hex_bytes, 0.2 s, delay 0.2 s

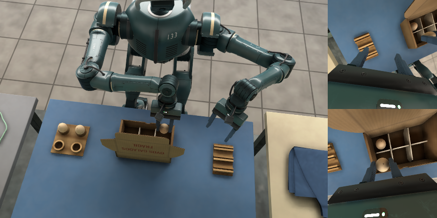R 41 1084 492, -4 94 -34, -99 0 12, 36. L 239 1028 456, -28 91 -30, -75 -1 66, 75. Base. Camera 1189, 3 88 47, 100 -4 0

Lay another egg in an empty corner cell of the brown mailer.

7C78028CE7FD8007E9AF5800800800800800800525800800800
